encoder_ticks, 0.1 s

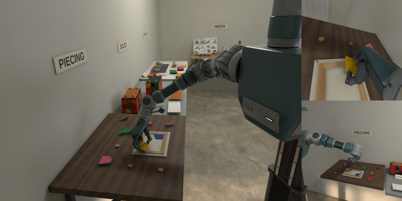R joints -38 71 11 88 118 -46 -63, 342 -439 849, -11 16 -98, 83 55 0, 31, tips 16 15 108, 16 78 109, 7 44 67, -10 41 60, -22 40 54. Torso joints 794. Base. Camera 502 441 1446, -21 -91 -36, -97 24 -4
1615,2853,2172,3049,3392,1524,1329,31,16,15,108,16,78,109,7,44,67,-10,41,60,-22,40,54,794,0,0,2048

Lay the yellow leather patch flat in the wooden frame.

1759,2848,2076,2957,3395,1345,1138,16,16,19,108,16,76,108,7,44,67,-10,41,60,-21,40,54,794,0,0,2048
